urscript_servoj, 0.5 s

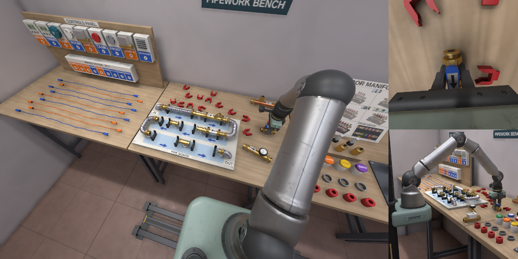R joints 7 47 -4 92 5 41 76, 600 -105 18, 0 0 -100, 100 0 0, 25. Torso joints 525. Base. Camera 3 170 707, 57 16 -81, 27 -96 0
servoj([0.1304, 0.8229, -0.0785, 1.5996, 0.0878, 0.7213, 1.3230])
rq_move(197)
set_torso([0.525])
set_base([0.000, 0.000, 0.0000])

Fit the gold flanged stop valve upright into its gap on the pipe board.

servoj([0.1143, 0.7568, -0.0768, 1.6133, 0.0757, 0.7746, 1.3049])
rq_move(255)
